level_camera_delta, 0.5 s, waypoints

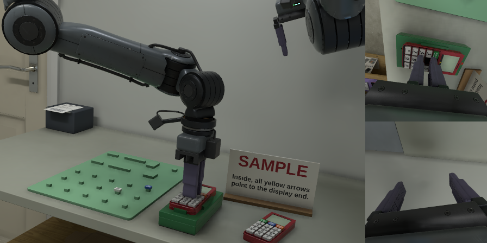R 308 43 1063, 39 91 15, -90 34 28, 94. L 48 343 818, 0 100 0, 41 0 91, 15. Base. Camera 406, 2 24 97, 100 -8 0

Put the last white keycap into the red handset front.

R500500500 L483487508500481500509 B500500500
